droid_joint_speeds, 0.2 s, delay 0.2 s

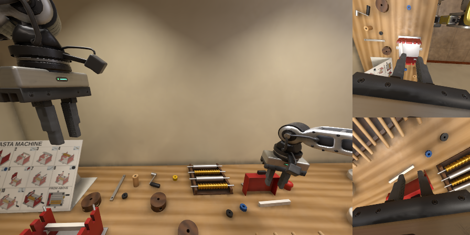R joints 118 62 -123 90 -79 77 44, 480 -377 1014, 9 0 -100, 33 94 3, 29. L joints 142 46 -103 97 -51 109 -46, 360 215 1269, 1 0 -100, -98 18 -1, 24. Torso joints 443. Base. Head -2 15. Camera 133 -3 1365, 96 -3 -26, -3 -100 0

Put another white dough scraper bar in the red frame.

[-0.24, -0.07, -0.03, -0.28, -0.01, -0.24, 1.01, 0.77, 0.00, 0.00, 0.00, 0.00, 0.00, 0.00, 0.00, 0.78, 0.000, 0.000, 0.000, 0.00, 0.00, 0.00]
